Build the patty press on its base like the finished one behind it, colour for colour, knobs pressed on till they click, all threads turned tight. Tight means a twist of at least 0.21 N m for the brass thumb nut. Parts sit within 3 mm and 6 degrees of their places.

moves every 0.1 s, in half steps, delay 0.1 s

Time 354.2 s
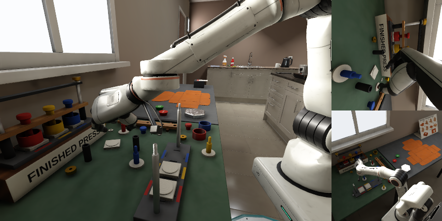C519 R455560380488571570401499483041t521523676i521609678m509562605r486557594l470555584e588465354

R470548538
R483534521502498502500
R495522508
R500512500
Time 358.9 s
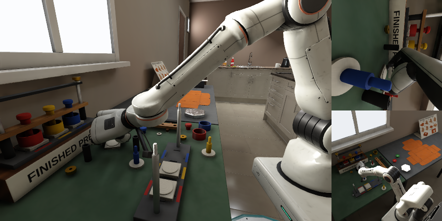C519 R448578389485566573402499481033t520529676i522604678m509562595r486558585l469557577e574472355

R502490500
R502484500
R502476500
R502466500
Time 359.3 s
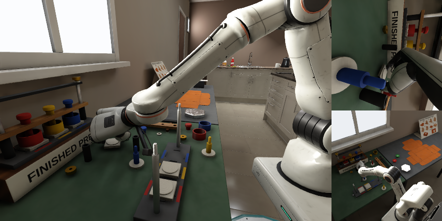C519 R448576389485566573402499481033t522529676i522604678m509563594r485559584l469558576e575471355

R506448500
R512432497498502500500t499505500
R527428490498504500500
R549438483498508498500
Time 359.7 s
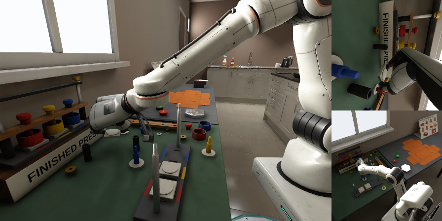C519 R450564388485567573402498481033t521529677i522604678m509563594r485559584l469558576e581468355

R575460473500512498500
R594482466500516500500
R604496462500518498500
R608500461502520498500
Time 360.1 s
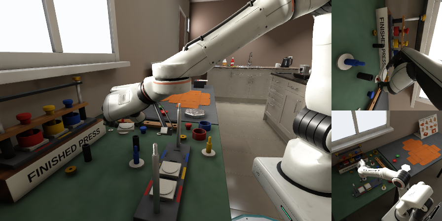C519 R467557381491567573401498490033t521529677i522604678m509563594r485559584l469558576e595463354

R608506461502522498500
R606514461500524496500
R602528464500526496500
R594540466500530496500
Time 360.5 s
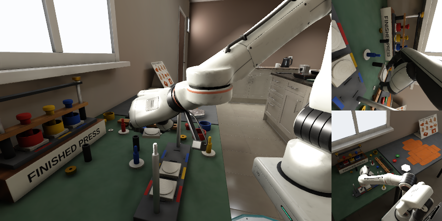C519 R491559372502567574400498505033t521529677i522604678m509563594r485559584l469558576e607461354

R577544473500528496500
R559542480500524496500
R537532490500518496500
R518522495
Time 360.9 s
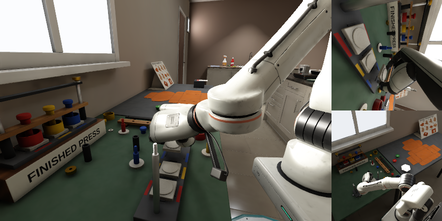C519 R506568366515568572402499522033t521529677i522604678m509563594r485559584l469558576e607461352

R508516500500504498500
R504512502
R500508502
hold
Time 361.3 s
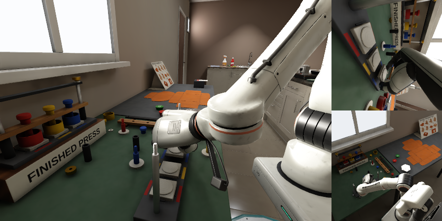C519 R508571366518567572403499525033t521529677i522604678m509563594r485559584l469558576e604461350

hold
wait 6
R500502502
R500506502498500500500
R500510502
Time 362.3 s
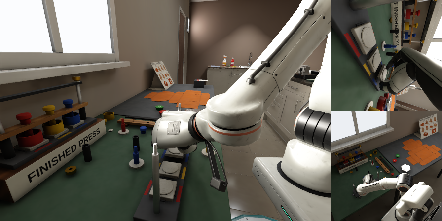C519 R508572366518567572403500525033t521529677i522604678m509563594r485559584l469558576e603462350

R500510502496502502500
R500508502
R502506502
R502506502
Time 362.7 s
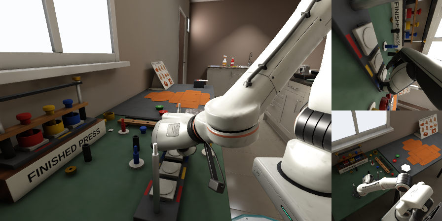C519 R508574366518569570403500526033t521529677i522604678m509563594r485559584l469558576e602462350

hold
hold
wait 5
Rt501505499i500496500
Rt500502500i500499500
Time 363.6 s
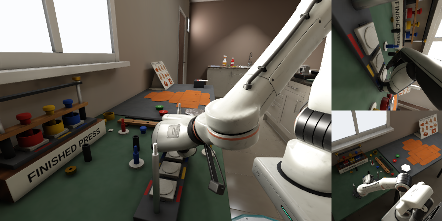C519 R508575366518569570403499526033t520529677i522604678m509563594r485559584l469558576e602462350

Rt500499500i500501500
Rt500498500
Rt500498500i500502500
Rt500497500i500502500
Rt500496500i500505500
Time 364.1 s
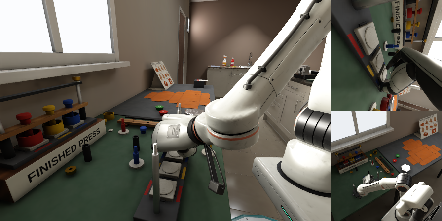C519 R508575366518569570403499526036t520527677i521605678m509563594r485559584l469558576e602462350

hold
Ri500504500
Rt500498500i500501500m500500502r500499502l500499501
Rt501499500i500499500m500499506l501498504
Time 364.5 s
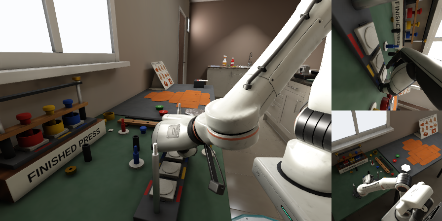C519 R508575366518569570403499526042t520523677i521610678m509563594r485559584l469558576e602462350

R500494500t501500500m500499508r500501505l501498504
R498486502m500499508r500500505l501498504
R489474515494504502500m500500505r500501504l501499504
R478464531488508507500t500499500i500502500m500500503r500500503
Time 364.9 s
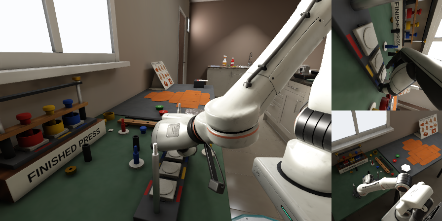C519 R507574366518569570403499526041t521523677i521609678m509562602r486559588l469556580e603462350

R459458551481514515500m500500502r500500503l501500502
R444454570473522520500r500499502l500500502
R435456582467526522500
R429458589466526526500r500499501
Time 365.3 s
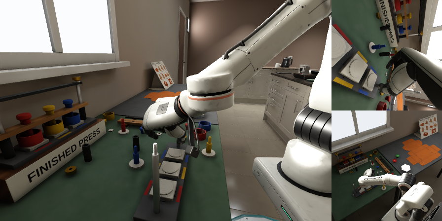C519 R499566376519580557407495537043t521522677i521611678m509562605r486559592l470555584e606461354

R427462591466526526500r500499501
R427468591468524526500r500499501
R424478593472524526500
R424488593473524524500
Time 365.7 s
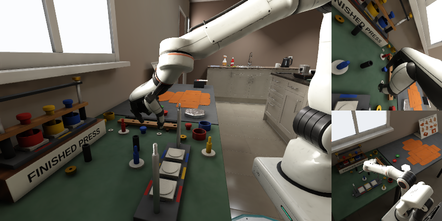C519 R483559394512594531417493556043t521522677i521611678m509562605r486557593l469555585e602462357

R423494591473522522500
R424496593475520524500
R424498593475520524500
R424498593475522522500
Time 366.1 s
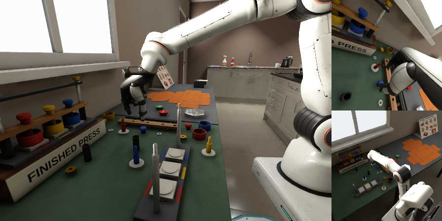C519 R465557413501600509429495571043t521522677i521611678m509562605r486557594l469555585e588465364

R423502591479518519500
R425506589483514515500
R423512587491510511500
R423518583496506508500
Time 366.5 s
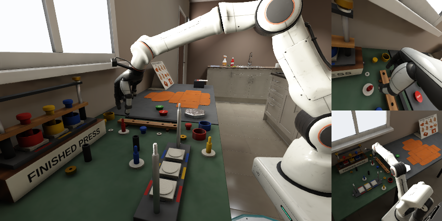C519 R450558430490599493439499579043t521522677i521611678m509562605r486557594l469555585e572475375

R427520577
R432518570
R440518562
R447518551
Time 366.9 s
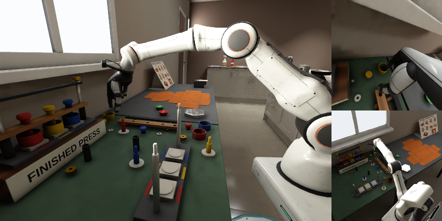C519 R432561450487599490442501581043t521522677i521611678m509562605r486557594l469555585e556492387

R458516539
R477514521
R491512509
R498508500
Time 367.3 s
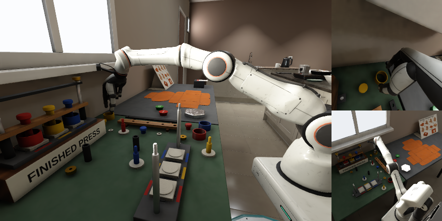C519 R423565459487599490442500581043t521522677i521611678m509562605r486557594l469555585e547509393

R500506498
R502502498
R502502498
hold
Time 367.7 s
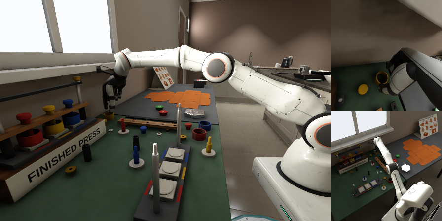C519 R422567460486599491442499581043t521522677i521611678m509562605r486557594l469555585e547509393

hold
hold
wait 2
R504496496
hold
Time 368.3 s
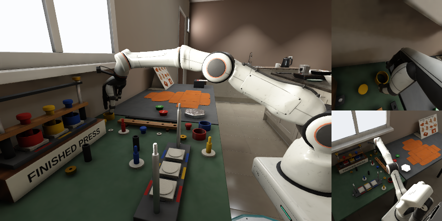C519 R422567459486599491442499582043t521522677i521611678m509562605r486557594l469555585e547509393

hold
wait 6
R502500500
R502504500
R502510498
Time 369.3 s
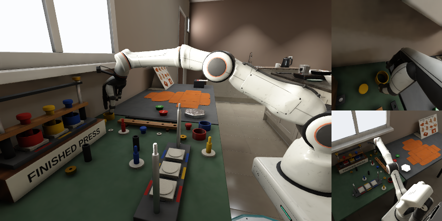C519 R423567459486599491442499581043t521522677i521611678m509562605r486557594l469555585e547508393

R502516498
R502518498
R502520500
R502518500
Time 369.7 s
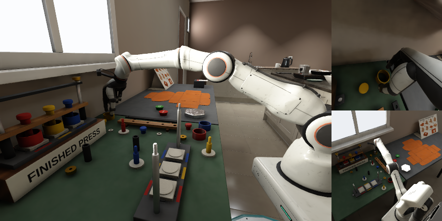C519 R423571459486599491442499581043t521522677i521611678m509562605r486557594l469555585e547508393

R502518498
R502512498
R502506498
hold
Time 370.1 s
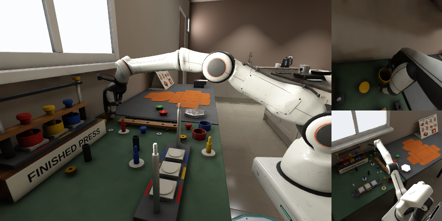C519 R422575459486599491442499581043t521522677i521611678m509562605r486557594l469555585e547509393

hold
Rt500504500i500497500
Rt500506500i500495500
Rt500506500
Rt500505500i500495500
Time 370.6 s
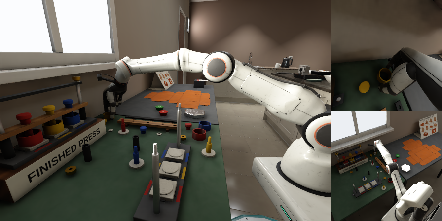C519 R422575459486599491442499581041t521524677i521610678m509562605r486557594l469555585e547509393

Rt500505500i500495500
Rt500505500i500495500
Rt500501500i500499500
Rt501504499i501496499m500500499r500500499l501501499
Rt501508498i501492498m500500495r500500496l501501496
Rt501510498i501490498
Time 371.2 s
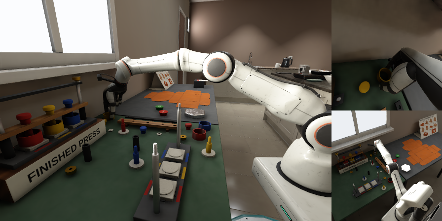C519 R422575459486599491442499581032t521530677i522604678m509562605r486557593l470555584e547509393

Rm500500495r500500496l501501496
Rm500500495r500500496l501501496
Rr500501496
Rm500500496r500501496l500501497
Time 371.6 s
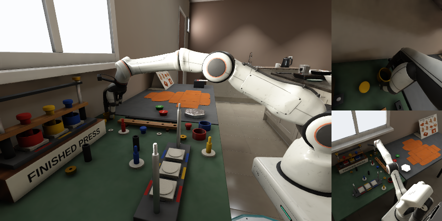C519 R422575459486599491442499581031t522530676i522604678m509562598r486557587l470557579e547509393

Rm500500496r500501496l500501497
hold
R502492500m500500496r500501496l500501497
R504486498
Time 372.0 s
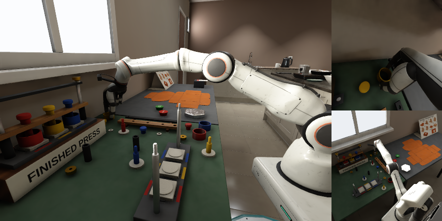C519 R422575459486599491442499581031t522530676i522604678m509562593r486558583l470558575e547509393

R505474490m500501497r499501497l500501498
R509462475
R515448453m500502498r499502499l500501499
R522442431
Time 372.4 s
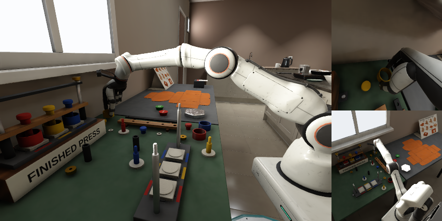C519 R423569456485598491442499582031t522530676i522604678m509563590r486559580l469559573e548505392

R527438412
R530440404
R532438398
R532440398498498498500
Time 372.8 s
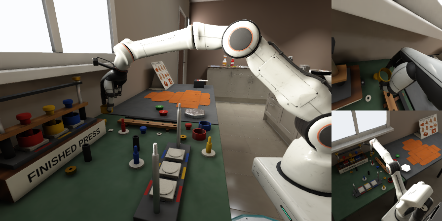C519 R429557437484598491442498582032t522530676i522604678m509564589r485560580l469560572e557489381

R536446398
R544454399498500498500
R554466400
R562476402
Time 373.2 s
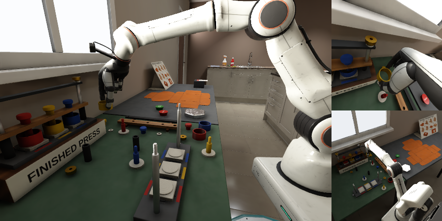C519 R436547417484598491442498581032t522530676i522604678m509564589r485560580l469560572e569476371

R566488404
R572494403
R574498403
R574502403
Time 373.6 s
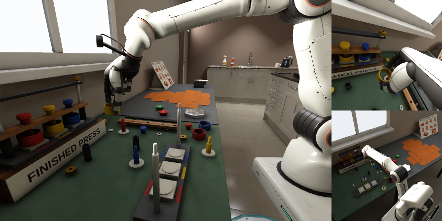C519 R451543394484598491442498582032t522530676i522604678m509564589r485560580l469560572e585467362

R574508407
R577514411
R583520419
R588530424
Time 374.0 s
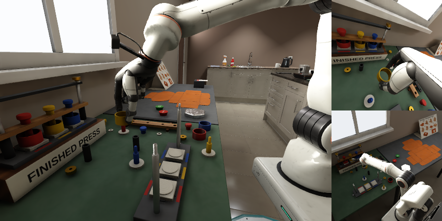C519 R467546373483598491442498582032t522530676i522604678m509564589r485561580l469560572e600462357

R592538432
R592542438
R593542440
R591542442
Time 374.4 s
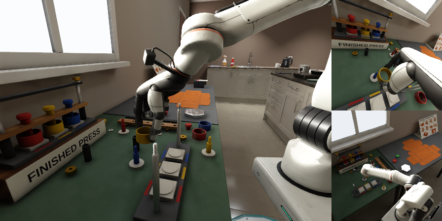C519 R487554359483598490442498581032t522530676i522604678m509564589r485561580l469560572e616460357

R577540451
R560534462
R537526476
R519520489
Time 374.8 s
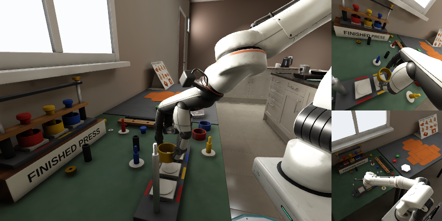C519 R502562348484598490442498581032t522530676i522603678m509564589r485560580l469560572e627461360

R508514496
R502510500
R500506500500500498500
R500504500
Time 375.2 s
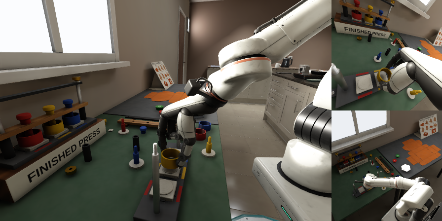C519 R504565347485598490442500581032t522530676i522604678m509564589r485561580l469560572e627461360

hold
hold
R500498502
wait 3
R500500502
R498500504
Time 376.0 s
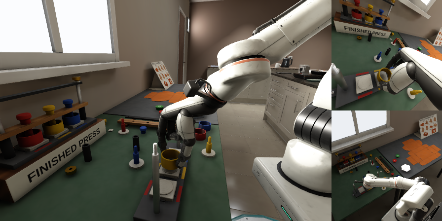C519 R504565347485598490442500581032t522530676i522604678m509564589r485561580l469560572e626461360

hold
hold
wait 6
R502504500
R502508500
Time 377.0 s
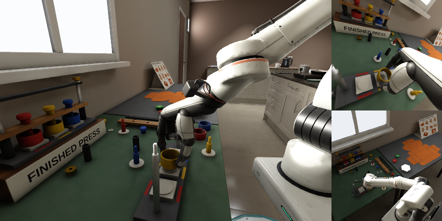C519 R503566348485598490442500581032t522530676i522604678m509564589r485561580l469560572e626461360

R500514500
R500516498
R500514500
hold
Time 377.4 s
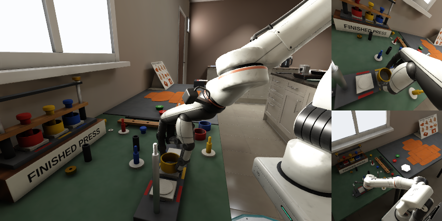C519 R503569347485598490442500581032t522530676i522604678m509564589r485561580l469560572e624461359

R502502502
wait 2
Rt500507499i501493499
Rt500502500i500498500
Rt500499500i500501500
Rt500499500i500501500
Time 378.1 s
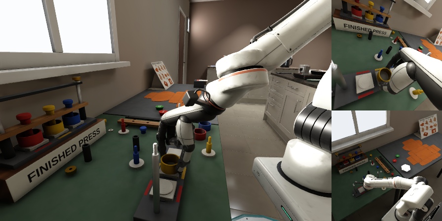C519 R504570347485598490442500581034t521529677i522605678m509564589r485561580l469560572e624460359

Rt500498500i500502500
Rt500498500i500502500
Rt500493500i500506500m500499503r500499502l500499502
Ri500505500m500499508r500498506l500500504
Ri500503500m500499508r500498505l501498505
Rm500500509r500498510l502497508
R500498500m500500508l501497506
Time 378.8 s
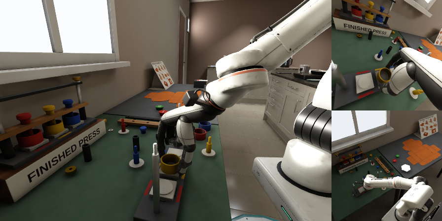C519 R504570347485598490442500581043t521522677i522611678m509563596r485559585l468559576e624460359

R500492500m500499507r500499506l500500504
R500484502r500500503l500500502
R498466506m500499502l501500502
R495446514500500498500
